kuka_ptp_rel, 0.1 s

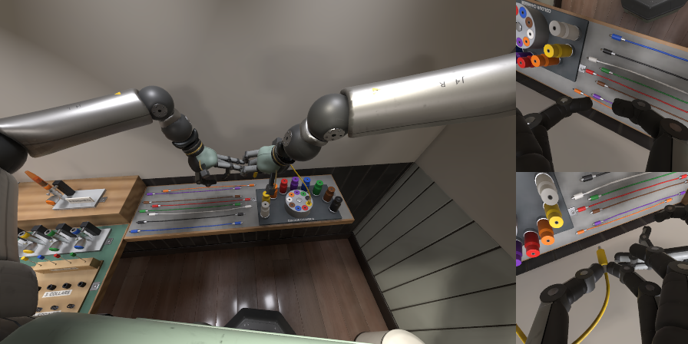R joints 121 24 -115 120 -43 -9 92, 531 38 1107, 42 41 -81, -15 91 39, 2, tips 0 -7 144, 23 41 147, 0 13 148, -23 41 147. L joints 97 50 -95 104 -71 15 79, 535 177 1035, 3 -35 -94, -37 87 -33, 21, tips 0 20 129, 23 -102 129, 0 -18 131, -23 -103 129. Torso joints 786. Base. Camera 135 7 1513, 69 6 -72, 8 -100 0

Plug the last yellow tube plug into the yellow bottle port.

R: PTP_REL {A1 1.50, A2 -1.20, A3 -0.83, A4 -0.59, A5 -1.23, A6 0.72, A7 -4.71}
R: GRIP(0.0)
L: PTP_REL {A1 1.15, A2 -3.09, A3 -2.65, A4 -2.37, A5 -0.39, A6 0.68, A7 -9.37}
L: GRIP(20.7)
